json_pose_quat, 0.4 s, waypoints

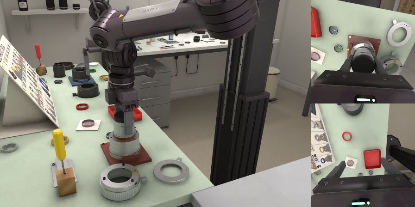R 380 -201 174, 0 0 -100, -100 0 0, 110. L 407 102 97, 0 0 -100, -6 100 0, 58. Base. Camera 611 774 471, -38 -84 -40, -91 41 1
{"right": {"position": [0.380, -0.201, 0.174], "rotation": [0.000, 0.707, -0.707, 0.001], "gripper": 0.110}, "left": {"position": [0.407, 0.102, 0.097], "rotation": [0.001, -0.030, 1.000, 0.001], "gripper": 0.058}, "base": [0.000, 0.000, 0.000]}

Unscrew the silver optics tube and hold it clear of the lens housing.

{"right": {"position": [0.381, -0.190, 0.173], "gripper": 0.070}, "left": {"position": [0.407, 0.106, 0.139], "gripper": 0.040}}
